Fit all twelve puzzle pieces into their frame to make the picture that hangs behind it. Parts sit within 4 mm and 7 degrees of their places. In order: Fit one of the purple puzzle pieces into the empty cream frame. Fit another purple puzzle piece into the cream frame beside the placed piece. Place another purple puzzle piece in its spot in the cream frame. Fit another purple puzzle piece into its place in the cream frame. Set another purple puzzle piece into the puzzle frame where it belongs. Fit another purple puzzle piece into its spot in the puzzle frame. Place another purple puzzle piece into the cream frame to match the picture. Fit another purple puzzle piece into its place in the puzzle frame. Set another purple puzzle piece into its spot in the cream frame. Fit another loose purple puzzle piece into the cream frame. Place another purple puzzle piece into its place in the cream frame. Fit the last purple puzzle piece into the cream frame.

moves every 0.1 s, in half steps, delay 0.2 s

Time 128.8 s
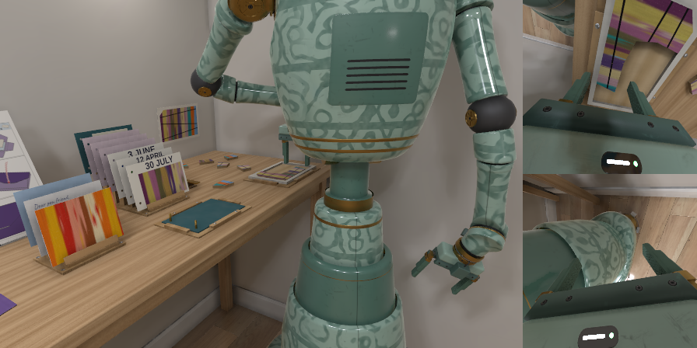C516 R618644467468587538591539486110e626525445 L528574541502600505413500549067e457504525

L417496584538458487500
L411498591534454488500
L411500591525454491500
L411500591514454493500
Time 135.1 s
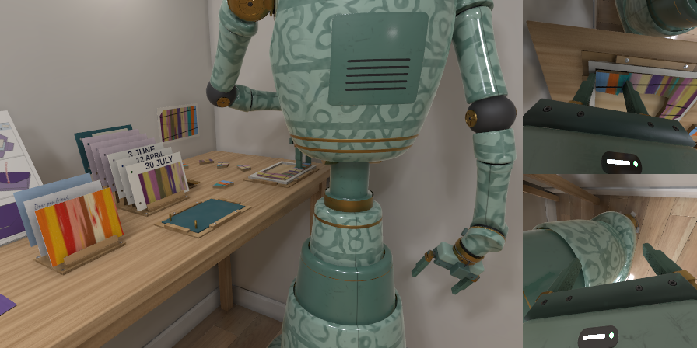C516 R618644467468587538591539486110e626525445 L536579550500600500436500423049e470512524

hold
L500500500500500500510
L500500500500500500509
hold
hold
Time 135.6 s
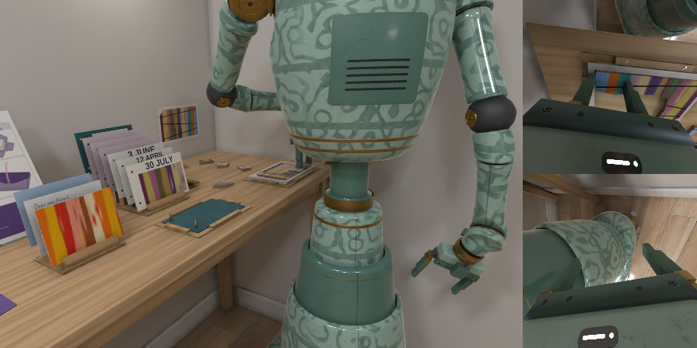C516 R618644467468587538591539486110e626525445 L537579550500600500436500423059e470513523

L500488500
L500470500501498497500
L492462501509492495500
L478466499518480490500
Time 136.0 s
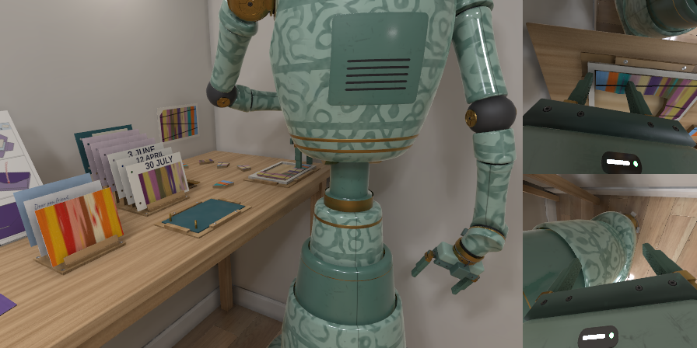C516 R618644467468587538591539486110e626525445 L537577550500600500436500423058e469512524

L460476500524460483500
L439486501530438477500
L423494500531424474500
L415496500529418473500
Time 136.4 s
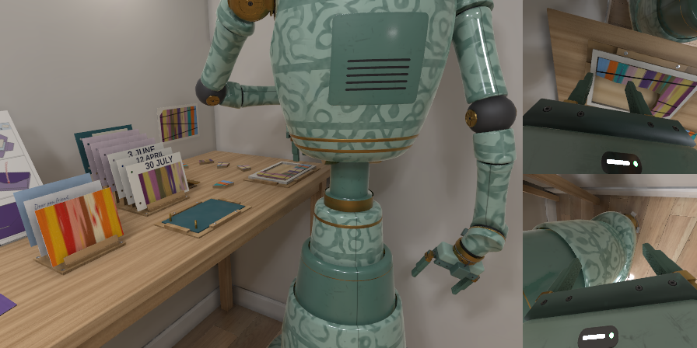C516 R618644467468587539591539486110e626525445 L530571550508598515455517412058e455511515

L413498501522416473500
L415500500511418477500
L415500500503418478500
L413500501501418478500
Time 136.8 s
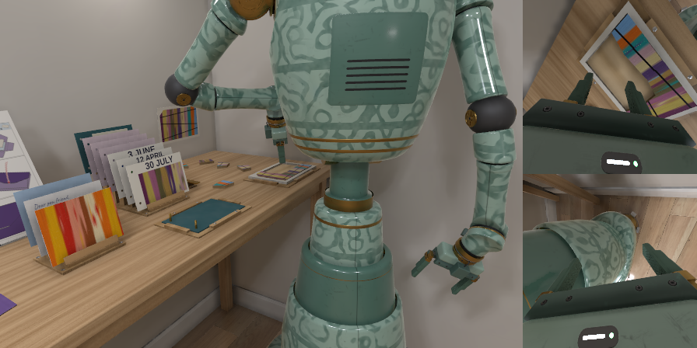C516 R618644467468587539591539486110e626525445 L514570550511592538511537408058e443509500

L413500501499418479500
L415500500499418479500
L413498501503418478500
L416498502505418477500
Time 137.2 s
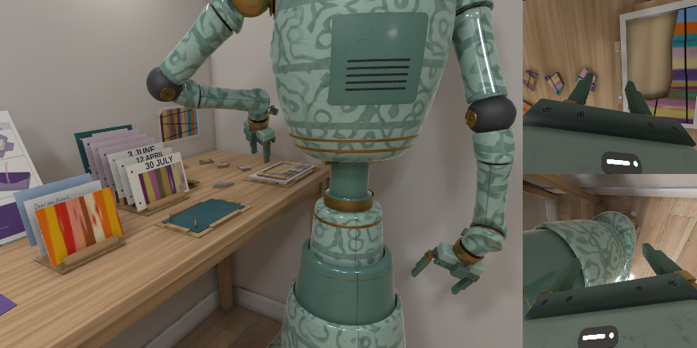C516 R618644467468587539591539486110e626525445 L493570550499591542573529438058e434503487

L413500501505418477500
L413500501503418478500
L413498501498418477500
L413498501491416474500e480468498
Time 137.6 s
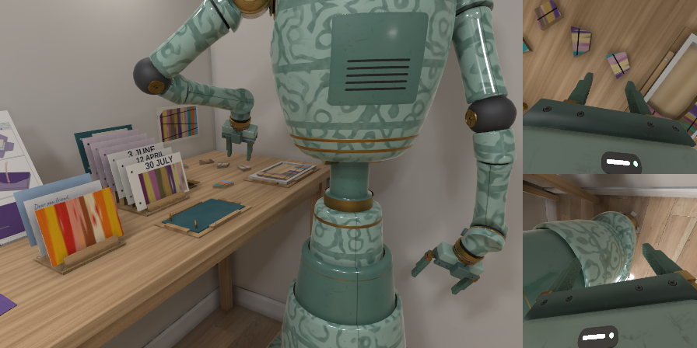C516 R618644467468587539591539486110e626525445 L477570551491591541598516486058e431499482

L415500500482416473500e480466509
L416500502475418471500
L415500498473426471500
L418498495472440474500
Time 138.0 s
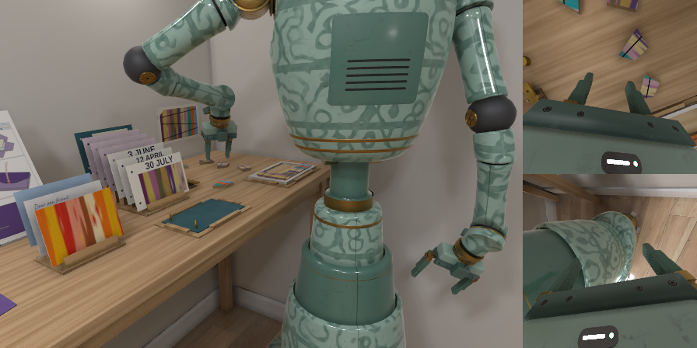C516 R618644467468587539591539486110e626525445 L456570551487596524585498553058e426491482

L415500488476462481500
L407504482485482488500
L396510477492494494500
L392518477
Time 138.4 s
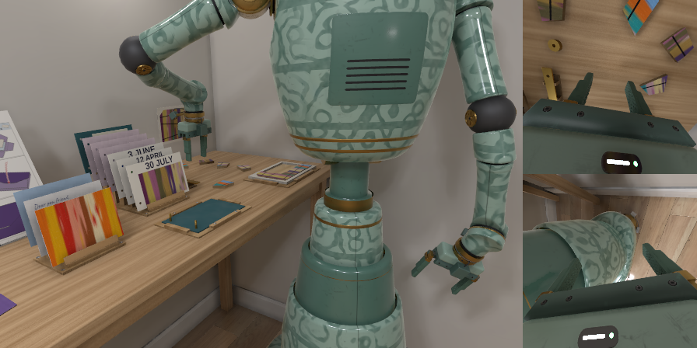C516 R618644467468587538591539486110e626525446 L440570550498600504559498581058e423486484

L396522477
L405526478
L426522482
L455514488
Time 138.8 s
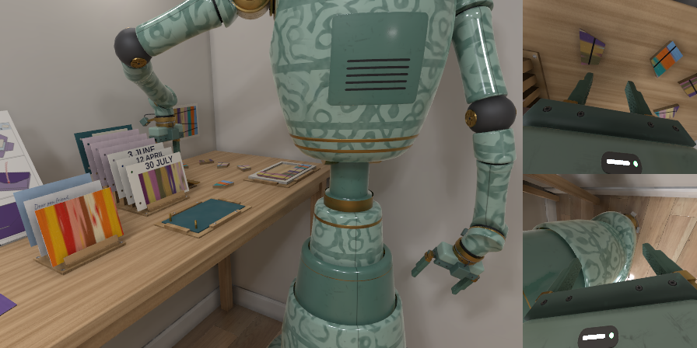C516 R618644467468587539591539486110e626525445 L415574545501600500557499582058e422483482

L479508495
hold
L500500500
hold
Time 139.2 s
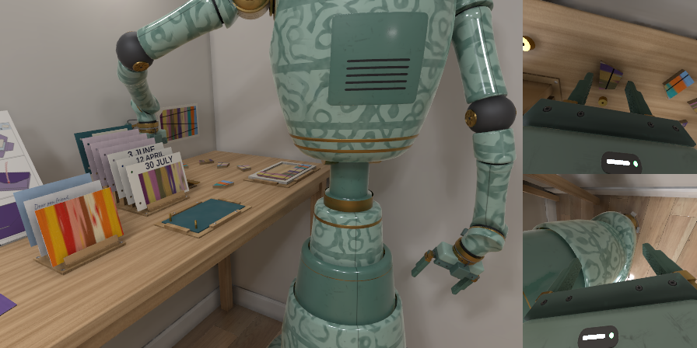C516 R618644467468587539591539486110e626525445 L406577543501600500557499582058e423485483

hold
hold
L500510500500502500494
L503518501500504500500
L503522501500504500500
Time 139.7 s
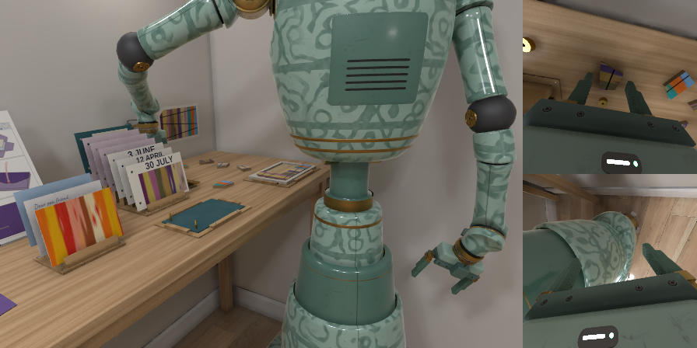C516 R618644467468587539591539486110e626525445 L406577543500600500557499582058e423485483

L500518500
hold
L500504500501500502485
hold
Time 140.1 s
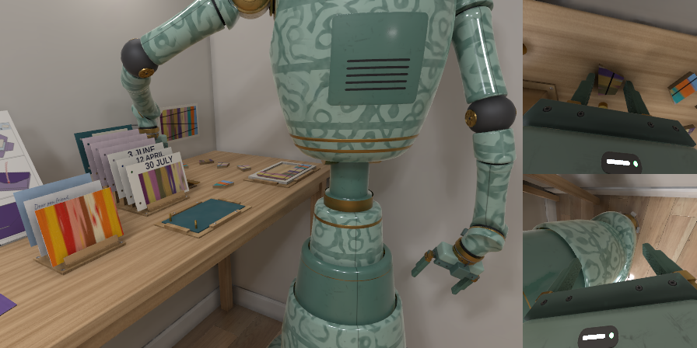C516 R618644467468587538591539486110e626525445 L406582543501600500559499581052e425489484

L500500500500500500500
hold
L500496500500500500495
L502474499
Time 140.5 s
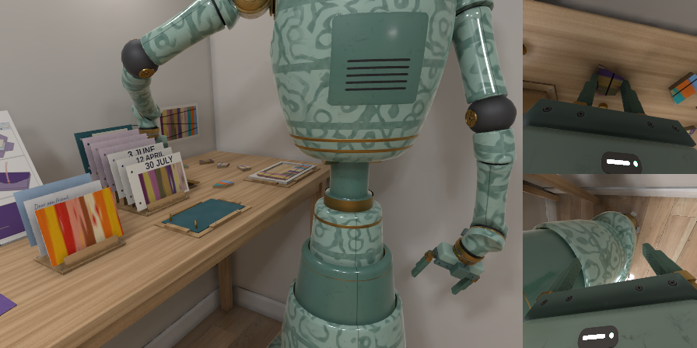C516 R618644467468587538591539486110e626525446 L406582543500600500559500581041e425489484

L503450501
L508448506
L519458512
L540472528
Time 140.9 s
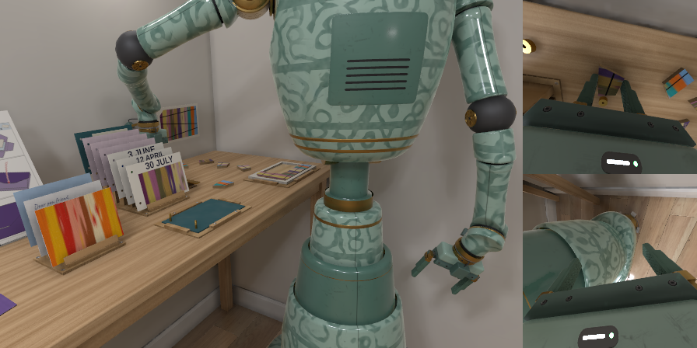C516 R618644467468587539591539486110e626525445 L406575543499600501559500581041e422484482

L562482544
L578488553503500501500
L586492552506504506500
L591496536515516512500
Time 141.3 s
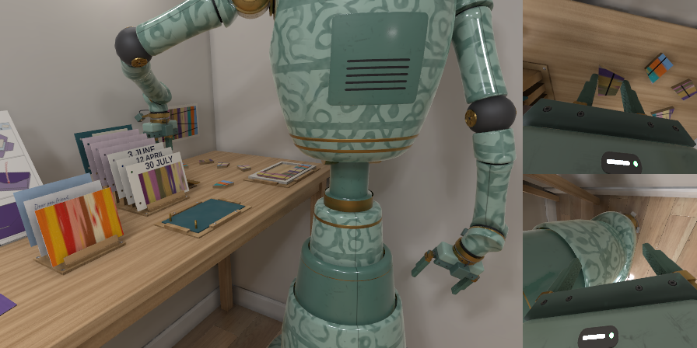C516 R618644467468587539591539486110e626525446 L417570550500600501559500581041e422482484

L595498515524528519500
L605500492528542524500e502510470
L617498478529554528500
L623498471526560527500
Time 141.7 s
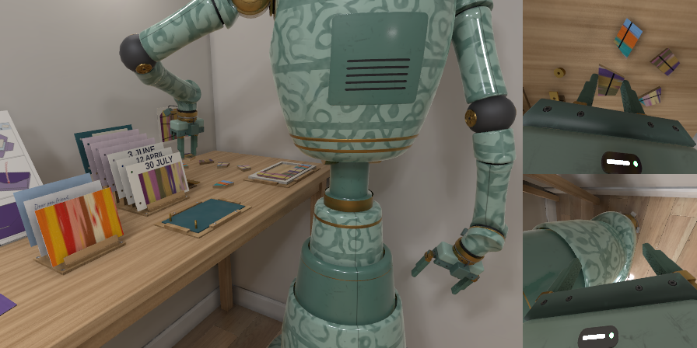C516 R618644467468587538591539486110e626525446 L439569555487598517574498568041e424487483

L623498471523562522500
L622498472512562515500
L619498471501560510500
L621500470493560505500
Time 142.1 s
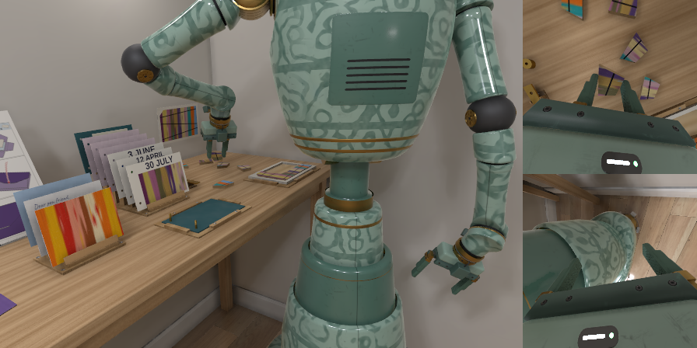C516 R618644467468587539591539486110e626525446 L466569549485591539596504528041e428494478

L622500472486560503500
L621504470473562503500
L619510471465562502500
L611518473461556503500
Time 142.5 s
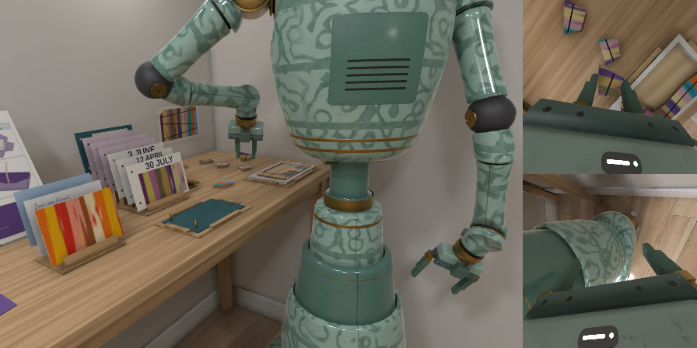C516 R618644467468587539591539486110e626525446 L492569542498594533598508482041e436505482

L598526476462548505500
L566526483468534505500
L537520491477520506500
L515510495487508505500
